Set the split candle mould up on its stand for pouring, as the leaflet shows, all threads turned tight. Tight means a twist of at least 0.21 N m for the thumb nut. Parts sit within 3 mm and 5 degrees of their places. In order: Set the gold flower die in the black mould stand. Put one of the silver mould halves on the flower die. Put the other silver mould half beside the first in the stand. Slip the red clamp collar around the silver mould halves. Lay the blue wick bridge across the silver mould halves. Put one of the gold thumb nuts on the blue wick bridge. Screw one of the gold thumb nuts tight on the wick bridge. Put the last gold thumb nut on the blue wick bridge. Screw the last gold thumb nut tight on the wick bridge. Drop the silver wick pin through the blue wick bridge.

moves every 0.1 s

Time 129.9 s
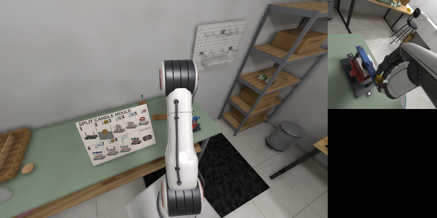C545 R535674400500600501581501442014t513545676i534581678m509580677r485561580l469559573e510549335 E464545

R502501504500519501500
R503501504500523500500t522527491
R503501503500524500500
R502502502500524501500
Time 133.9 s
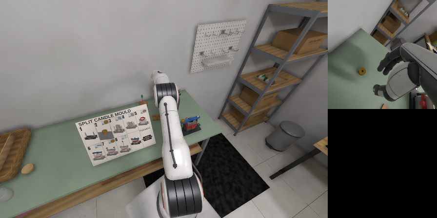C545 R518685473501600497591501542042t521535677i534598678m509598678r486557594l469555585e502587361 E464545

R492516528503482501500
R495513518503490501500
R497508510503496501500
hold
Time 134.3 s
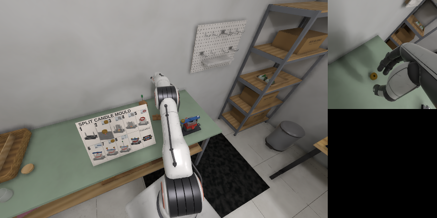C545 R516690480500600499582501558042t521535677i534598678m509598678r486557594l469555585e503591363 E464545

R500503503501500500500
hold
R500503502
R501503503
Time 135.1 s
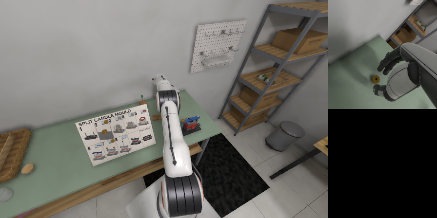C545 R519696484500600499582501558042t521535677i534598678m509598678r486557594l469555585e504600365 E464545

R503523506
R501518504
R500510503
R500505503
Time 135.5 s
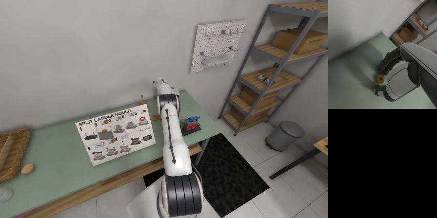C545 R520702485500600500582500558042t520535677i534598678m509598678r486557594l469555585e505605367 E464545

hold
Rt501500500
Rt501504500i500497500m500497500
Rt501506500i500495500m500494500
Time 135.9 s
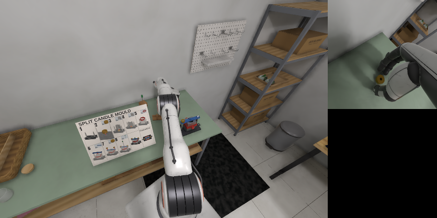C545 R520702485499600500581500558040t520535677i534596678m509597678r486557594l469555585e505605367 E464545

hold
Rt501506500i500495500m500494500
Rt501506500i500495500m500494500
Rt501506500i500495500m500494500
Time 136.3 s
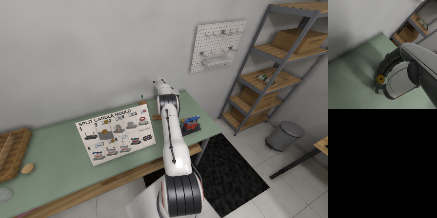C545 R519702485499600500581501558028t521540677i534590678m509589678r486557594l469555585e505605367 E464545

Rt501507500i500495500m500494500
Rt501507499i500495500m500494500
Rt500504499i500495500m500494500
Rt500503499i500495500m500499499
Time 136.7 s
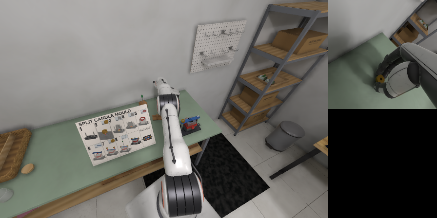C545 R520702485500600500581500558021t521542677i534584678m509584679r486557594l469555585e505605367 E464545

Rt500502499i500495500m500500499
Ri500494500
Rt501509498i499497499m500494498r500500499l501501499
Rt501517496i499495498m500490497r500500496l501501496
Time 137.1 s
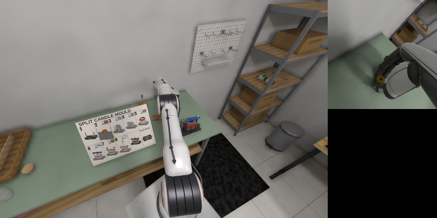C545 R520702485500600500582500558019t521542677i534581679m509584678r486557593l470555584e505605367 E464545

R500504501t502523494i498493497m499488496
R501495500i498492497m499490496r500500496l501501496
R504484496500502500500m499489495r500500496l501501496
R513477482500508500500r500501496
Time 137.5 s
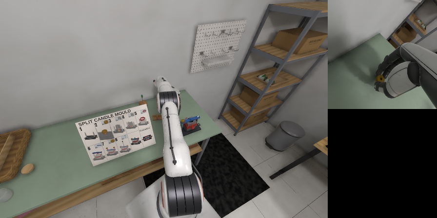C545 R521697483500600501583500556017t522545677i533581678m508584678r486557588l470557579e505600365 E464545

R523478467500515500500t501520494i498491496r500501496l500501497
R529480457500518500500r500501496l500501497
R531480454499518500500
R531479455498514500500t500520494r500501496l500501497
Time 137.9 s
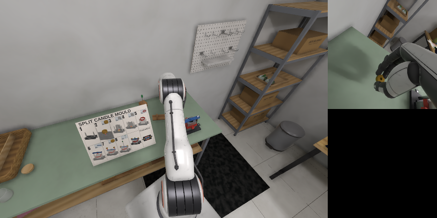C545 R533688464499600502594500533017t522545677i533581678m508583678r486558583l470558575e508579359 E464545

R532478455498509500500
R531477454498505499500
R531476455498501499500i499491497r499502498l500501498
R531475456498498500500
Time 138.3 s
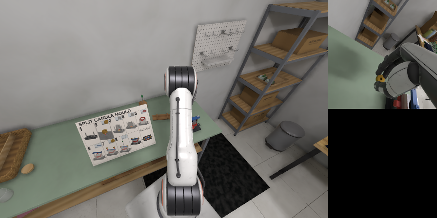C545 R546676443500600503596499529017t522545677i534581678m508584678r486560580l469559573e514559345 E464545

R532475456498496500500
R531479456499495500500
R530483457499495500500
R526490461498496500500
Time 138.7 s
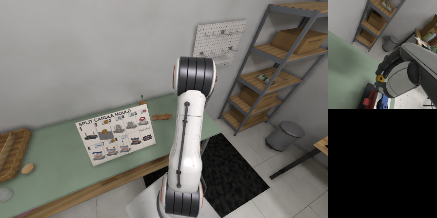C545 R559667423499600503593500536016t522545677i534581678m508584678r485561580l469560572e519544328 E464545

R520498469498497500500
R514505479
R509507487
R504506495t499520494r500501499
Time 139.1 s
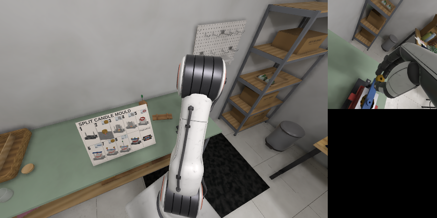C545 R564668414499600502593500537016t522545677i534581678m508584678r485561580l469560572e521540320 E464545

hold
hold
hold
R501503500499500499500
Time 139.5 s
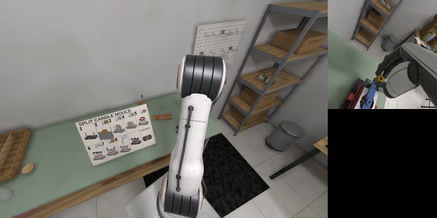C545 R564668414500600501593500537016t522545677i534581677m508584678r486561579l469560572e521540320 E464545

R501506500498500499500
R502507500
R502507501
R501508501
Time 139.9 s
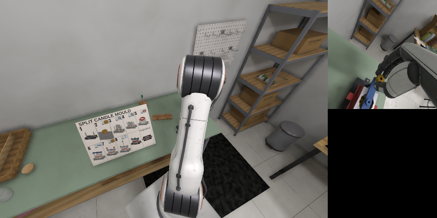C545 R565670414500600500593500537016t522545677i534581677m508584678r486561579l469560572e521541322 E464545

R500508501
hold
R500502502
hold
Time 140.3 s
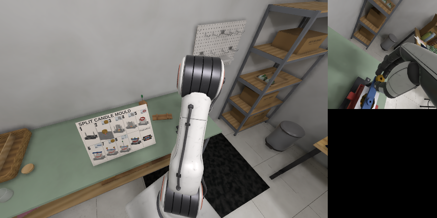C545 R565672413500600500593500537016t522545677i534581677m508584678r486561579l469560572e521541323 E464545

hold
R500506502
R500509501500503500500
R501507502500518500500
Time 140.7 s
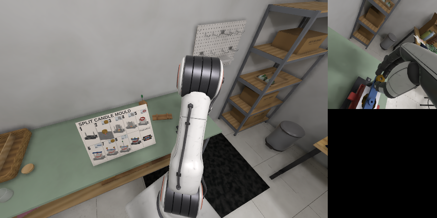C545 R565673414500600500595500532016t522544677i534581677m508583678r486561579l469560572e521542324 E464545

R502504501500534500500
R502504502499541499500
R502504502499543500500
R502504501499543500500
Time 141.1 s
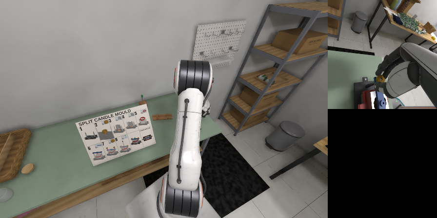C545 R565673413500600501596500472016t521544677i534580677m508583678r486561579l469560572e521550335 E464545

R502504501499539500500
R502504501499524500500t499521494i498494498m500490496
R501504501
hold
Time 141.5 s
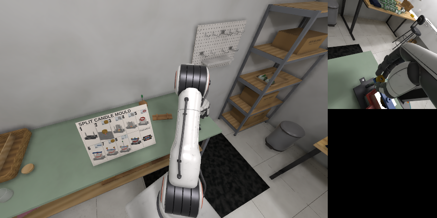C545 R565673413500600500584500445017t520544677i534580677m509583678r486561579l469560572e522557343 E464545

hold
Rt500511497i499497499m500495498
R501504501t500499500i500499500m500499500
Ri500501500m500501500
Rt500499500i500502500m500502500
R501503501t500499500i500503500m500503500
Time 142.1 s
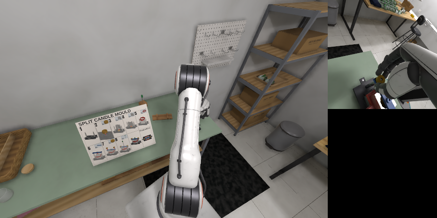C545 R566674413500600500584500446022t520541677i534581677m509585678r486561579l469560572e522557343 E464545

R501502500t500498500i500503500m500503500
Rt501494499i500512500m500509500r500498505l501498505
Rt501494499i500512500m500509500
Rt501496500r500497510l501497508
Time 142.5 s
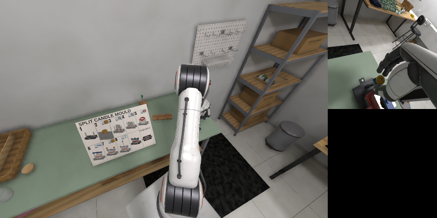C545 R566674413500600500584500446038t521535676i534593677m509594678r486559584l469558576e522557342 E464545

Rt501501500r500499506l500499505
R501501501t501503500r500500505l500500504
R504501498r500500503l501500502
R509501496t500502500r500500503l501500502
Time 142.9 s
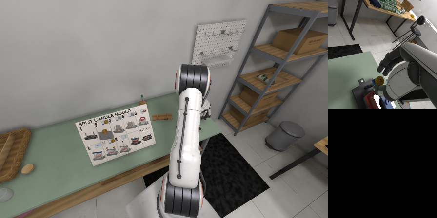C545 R567674412500600500584500446039t522534677i534595677m509595678r486558591l469557581e523556342 E464545

R514502501l501500502
R519502505r500499502l500500502
R523503500499501500500t501510499l500499502
R522503491t501514499r500499501
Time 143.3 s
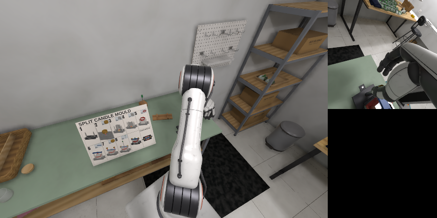C545 R574674411500600500584500445044t525530678i534595677m509595678r486557593l469556584e526557342 E464545

R514503483t498516498r500500501l501499501
R503502480t495511498
R492502485t497503499
R485501493t499496500
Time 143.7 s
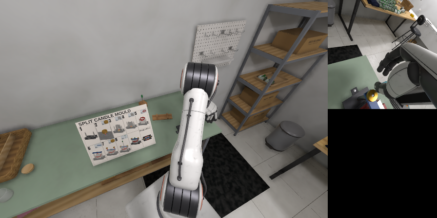C545 R574674404500600500584500445030t521544676i534595677m509595678r486557594l470555585e526553338 E464545

R481502503t500494501
R482502512
R487503519t501491502
R496503524t504489502
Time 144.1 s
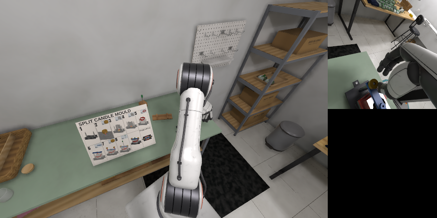C545 R568674408500600499583499445030t512544675i534595677m509595678r486557594l470555585e523554340 E464545

R508502522t509487503
R518501516t514493502
R524502504t514503501
R522502492t509510499
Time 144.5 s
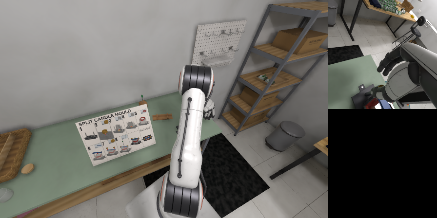C545 R574674411500600499584500445048t527526678i534595677m509595678r486557594l470555585e526557342 E464545

R514501484t504513498
R504501481t499512498
R493502485t496508499
R485502492t494503500
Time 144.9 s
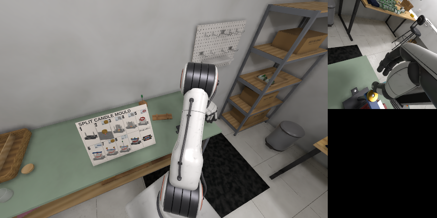C545 R574674404500600500584500445031t529543676i534595677m509595678r486557594l470555585e526553338 E464545

R481502502t493499500
R480503511t492494501
R486503520t494490502
R495502524t499484503
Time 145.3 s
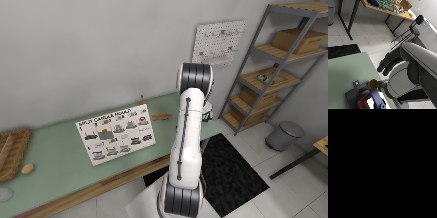C545 R568674408500600499583499445024t512550673i534595677m509595678r486557594l470555585e523554340 E464545

R507502522t505482504
R516502518t509482504
R523502507t514495502
R523502494t516506500
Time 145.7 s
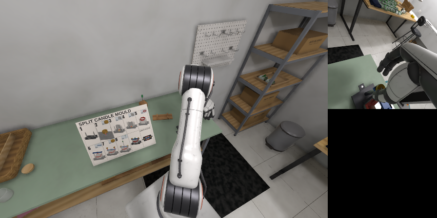C545 R574674411500600499584500445057t519517678i534595677m509595678r486557594l470555585e526557342 E464545

R516501484t513515499
R507502480t505521498
R494502483t498517498
R484502490t492513499
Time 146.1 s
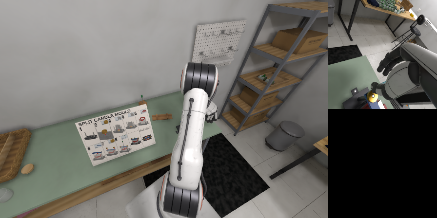C545 R574674404500600500583500445033t530541676i534595677m509595678r486557594l470555585e526553338 E464545

R480502502t494505499
R480503512t492500500
R486503519t493493501
R493502523t495485504
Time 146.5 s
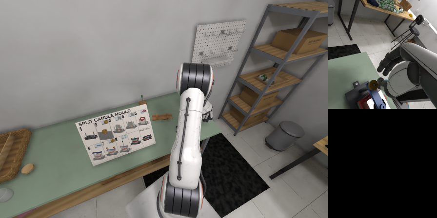C545 R568674408501600499583499444015t517559671i534595677m509595678r486557594l470555585e523554340 E464545

R492502522t500477506
R488502519t504470508
R489502515t504463509
Rt509460509
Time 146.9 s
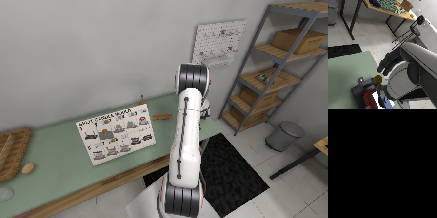C545 R565673413500600499584500445041t516533677i534595677m509595678r486557594l470555585e522556342 E464545

Rt511483503
Rt506505500
R501500501t502513499
Rt499513498
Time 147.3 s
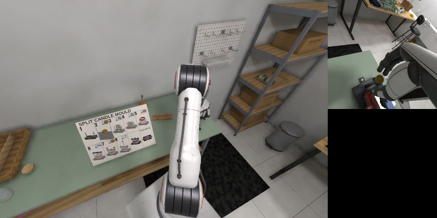C545 R565674412500600500584500445041t522533678i534595677m509595678r486557594l470555585e522557343 E464545

hold
R501501502
hold
R501502502
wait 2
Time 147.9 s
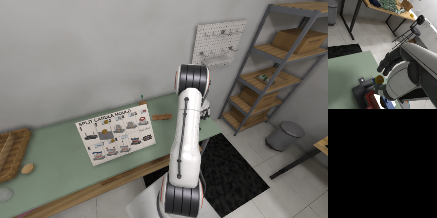C545 R565674412500600500583500445037t522537677i534595677m509595678r486557594l470555585e522557343 E464545

R505502499
R511502497
R516502500
R520502504t500505499
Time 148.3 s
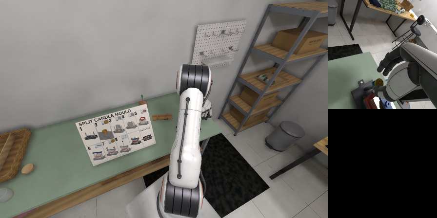C545 R569674412500600500584500445045t520529678i534595677m509595678r486557594l470555585e524556342 E464545

R522502500t501510499
R522503491t501515498
R514503483t498517498
R504502480t495512498
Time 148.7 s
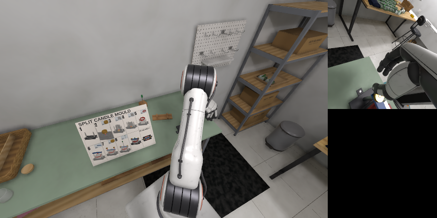C545 R577674408500600500583500445034t523540676i534595677m509595678r486557594l470555585e527556340 E464545

R492501486t498502500
R484502493t500496501
R480502503t500494501
R482502511
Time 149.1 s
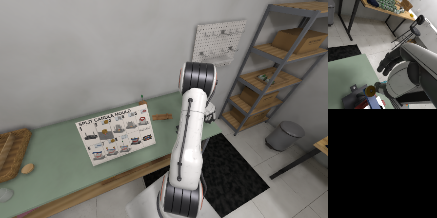C545 R571674404500600500583500445029t521545676i534595677m509595678r486557594l470555585e524552338 E464545

R488502519t501492501
R496502524t504489502
R507502523t508486503
R517501519t512486503
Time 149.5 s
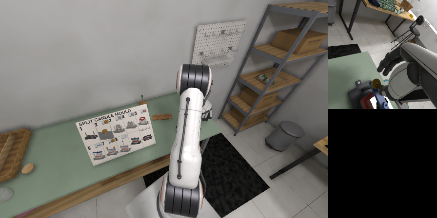C545 R569674410500600499584499445040t507534676i534595677m509595678r486557594l470555585e524556342 E464545

R524501507t517498502
R523501493t516509500
R515501483t509514499
R505502481t502515498
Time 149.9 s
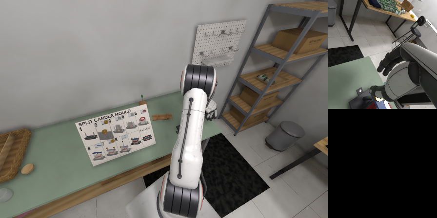C545 R576674408500600500584500445043t531531678i534595677m509595678r486557594l470555585e527555340 E464545

R493502485t499510498
R485502492t494504499
R481502502t493499500
R481502512t491495501
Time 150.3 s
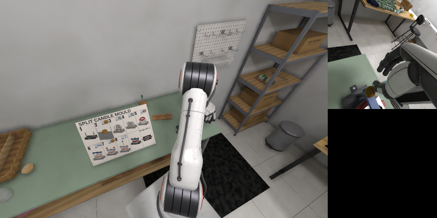C545 R571674404500600500583500445027t527547675i534595677m509595678r486557594l470555585e524552338 E464545

R486502520t492490502
R495502524t497484504
R506503522t503479505
R515503518t506477506
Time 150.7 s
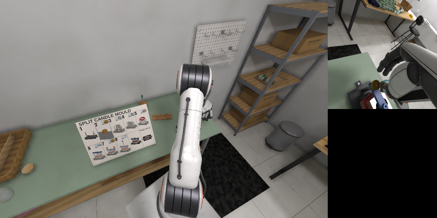C545 R569673410500600498583499445023t505551672i534595677m509595678r486557594l470555585e524556342 E464545

R520504509t513476506
R521505502t519479506
R518506505t525485505
R512506512t530493504
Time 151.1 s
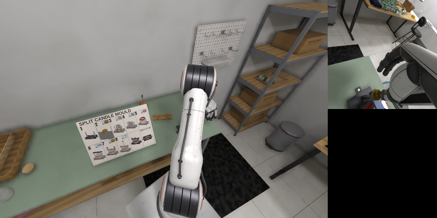C545 R576673410498600499584501446046t495528674i534595677m509595678r486557594l470555585e527556342 E464545

R498505519t536499504
R484505523t541503504
R475504516t542503504
R473510498500500498500t529507500
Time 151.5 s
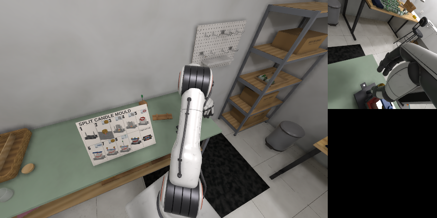C545 R570673415499600499584501446044t531530678i534595677m509595678r486557594l470555585e524558344 E464545

R483503494501481498500t496507500
R495500498501461499500t487505500
R500501501500452500500t485503500
R501502502500451501500t492502499
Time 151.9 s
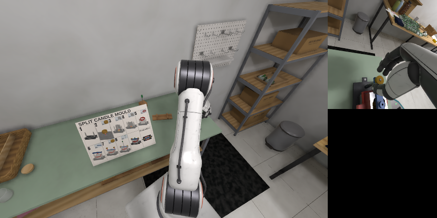C545 R566674413501600499600499493037t524537677i534595677m509595678r486557594l470555585e521548333 E464545

R500501502500451501500
R500501502500454500500
R499501501501472500500
R500501501501490500500
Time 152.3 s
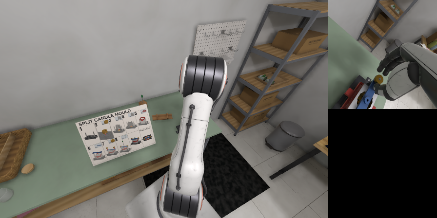C545 R566674413501600499586500551036t521538677i534595677m509595678r486557594l470555585e523541322 E464545

hold
hold
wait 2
Rt500505500i500497501m500495500
hold
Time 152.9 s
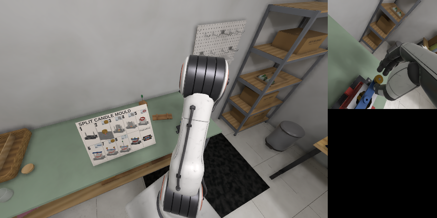C545 R566674413501600500585499553035t521539677i534594678m509595678r486557594l470555585e523540321 E464545

Ri500496500m500494500
Rt500499500i500494500m500494500
Ri500494500m500494500
Ri500495500m500494500
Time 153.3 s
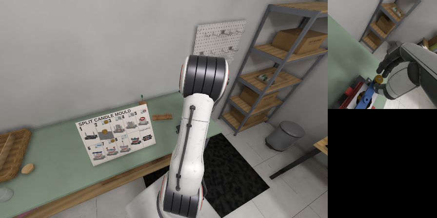C545 R566674413501600500585499553027t521539677i534588678m509586678r486557594l470555585e523540321 E464545

Ri500494500m500494500
Ri500494500m500494500
Ri500494500m500494500
Rt500503499i500498499m500499499
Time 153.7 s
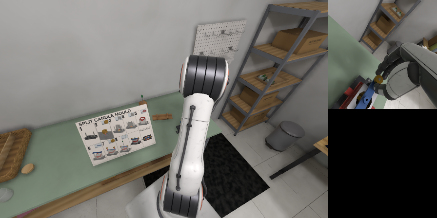C545 R566674413501600500585499553021t521538677i534582679m509580679r486557594l470555585e523541321 E464545

Rt501513497i499495498m500496497r500500498l500500498
Rt502522494i498491496m500492495r500500496l501500496
Rt502528492i497487495m499488494r500500496
Rr500500496l501501496
